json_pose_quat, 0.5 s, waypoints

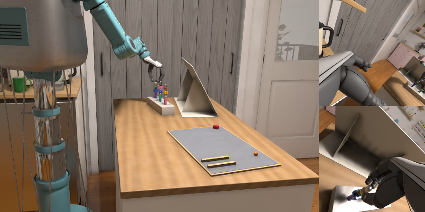R 446 -404 156, 0 0 -100, 10 -99 0, 19, tips 15 30 124, 24 64 125, 7 64 125. L 325 252 299, -8 -92 -37, -99 4 12, 96, tips 15 12 123, 21 -106 124, 4 -106 125. Base. Camera -1132 -957 463, 91 31 -27, 32 -95 2
{"right": {"position": [0.446, -0.404, 0.156], "rotation": [0.002, -0.999, -0.050, 0.000], "gripper": 0.019, "thumb": [0.015, 0.030, 0.124], "index": [0.024, 0.064, 0.125], "middle": [0.007, 0.064, 0.125]}, "left": {"position": [0.325, 0.252, 0.299], "rotation": [0.438, 0.597, -0.574, 0.350], "gripper": 0.096, "thumb": [0.015, 0.012, 0.123], "index": [0.021, -0.106, 0.124], "middle": [0.004, -0.106, 0.125]}, "base": [0.000, 0.000, 0.000]}

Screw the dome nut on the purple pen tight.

{"right": {"position": [0.448, -0.403, 0.156], "rotation": [0.002, -1.000, -0.027, -0.001], "gripper": 0.010, "thumb": [0.015, 0.034, 0.124], "index": [0.024, 0.060, 0.125], "middle": [0.007, 0.059, 0.125]}, "left": {"position": [0.326, 0.252, 0.299]}}
